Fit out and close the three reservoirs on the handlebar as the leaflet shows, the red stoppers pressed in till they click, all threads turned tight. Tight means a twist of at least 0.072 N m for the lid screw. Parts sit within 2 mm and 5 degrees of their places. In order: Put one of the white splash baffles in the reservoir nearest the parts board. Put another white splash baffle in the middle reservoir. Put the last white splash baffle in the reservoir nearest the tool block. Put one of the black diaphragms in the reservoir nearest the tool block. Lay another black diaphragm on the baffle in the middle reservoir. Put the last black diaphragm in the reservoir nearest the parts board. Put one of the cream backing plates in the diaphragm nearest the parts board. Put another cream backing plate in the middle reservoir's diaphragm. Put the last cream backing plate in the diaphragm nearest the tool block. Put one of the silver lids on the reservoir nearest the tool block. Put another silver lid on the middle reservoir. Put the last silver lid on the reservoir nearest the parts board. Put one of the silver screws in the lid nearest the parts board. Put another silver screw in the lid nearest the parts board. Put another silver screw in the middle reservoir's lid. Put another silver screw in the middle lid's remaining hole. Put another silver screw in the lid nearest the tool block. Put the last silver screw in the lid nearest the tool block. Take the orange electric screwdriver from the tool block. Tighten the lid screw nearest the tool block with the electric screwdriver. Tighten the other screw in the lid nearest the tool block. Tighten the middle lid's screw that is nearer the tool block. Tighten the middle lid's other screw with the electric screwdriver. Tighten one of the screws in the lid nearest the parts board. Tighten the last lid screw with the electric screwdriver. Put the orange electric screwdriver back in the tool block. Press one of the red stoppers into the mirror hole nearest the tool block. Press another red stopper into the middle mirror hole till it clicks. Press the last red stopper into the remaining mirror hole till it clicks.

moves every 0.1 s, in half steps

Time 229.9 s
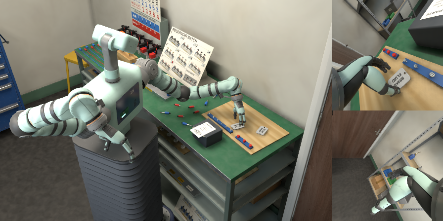C537 R456695450500600500588500453080t513490603i518589604m503590605e373685480 L586808625500600500465500594051t513493605i520429605m505429605e512784660

hold
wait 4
L496514501
L494530499
L494532499
L497524499
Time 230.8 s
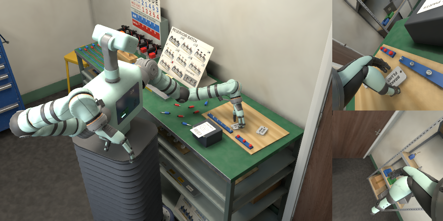C537 R456695450500600500588500453080t513490603i518589604m503590605e373685480 L586814625500600500465500594051t513493605i520429605m505429605e510785659

L498514501
L498504501
L498500501
hold
Lt500496500i500505500m500505500
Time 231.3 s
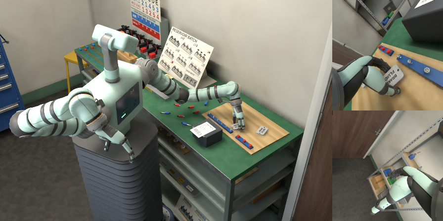C537 R456695450500600500588500453080t513490603i518589604m503590605e373685480 L586816625500600500465500594051t513493605i520429605m505429605e510786658

hold
Lt500496500i500505500
Lt500496500m500504500
Lt500496500
Lt500497500i499502500m500501500
Lt500493499i499504499m500502499
Lt501491499i499505499m500504499
